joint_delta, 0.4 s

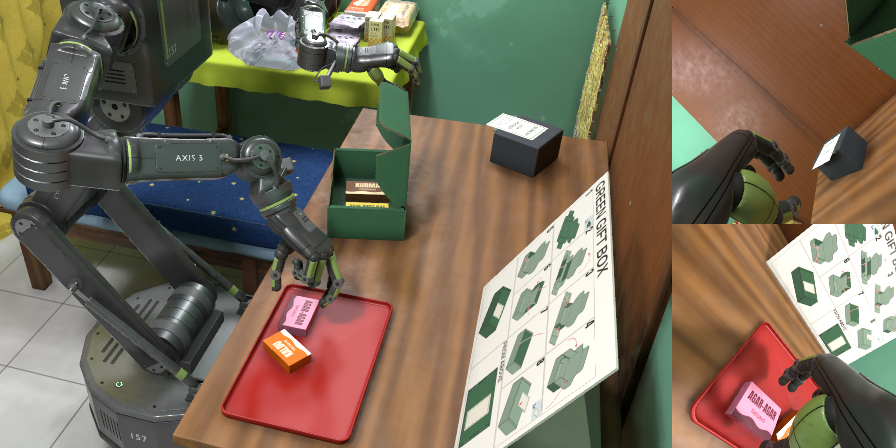R joints 65 72 -79 108 43 -66 41, 476 -409 864, -9 -31 -94, 100 -2 -9, 66, tips 15 6 125, 24 87 126, 6 87 125, -10 41 66, -21 40 59. L joints 51 54 -79 127 -23 -85 82, 516 237 949, 66 29 -69, -72 -2 -70, 24, tips 15 -27 124, 24 -66 125, 6 -67 125, -10 -41 66, -21 -39 60. Torso joints 407. Base. Camera 761 -1262 1615, -21 79 -57, 96 27 2

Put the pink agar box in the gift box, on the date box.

R460476486460475530516499t500500500i500500500m500500500r500500500l500500500 L500500500500500499500501t500500500i500501501m500500501l501500500 B500500500
